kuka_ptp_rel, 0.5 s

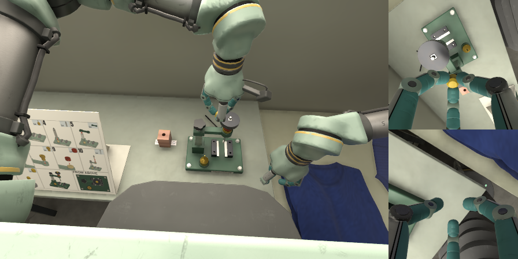R joints 94 52 -123 143 -137 83 72, 297 -229 108, 0 1 -100, -100 2 0, 34, tips 0 -25 147, 22 12 147, -21 12 147. L joints 111 6 -104 104 -98 88 -114, 407 -48 266, 0 0 -100, -100 1 0, 13, tips 0 14 146, 13 -7 146, -13 -7 146. Torso joints 484. Base. Head 3 56. Camera 97 2 647, 55 3 -83, 5 -100 0

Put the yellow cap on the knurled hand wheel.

R: PTP_REL {A1 -0.02, A2 -0.25, A3 0.08, A4 0.10, A5 -0.06, A6 0.17, A7 0.28}
R: GRIP(33.9)
L: PTP_REL {A1 -1.35, A2 -3.72, A3 -0.53, A4 -5.42, A5 0.03, A6 -0.12, A7 -1.58}
L: GRIP(0.0)
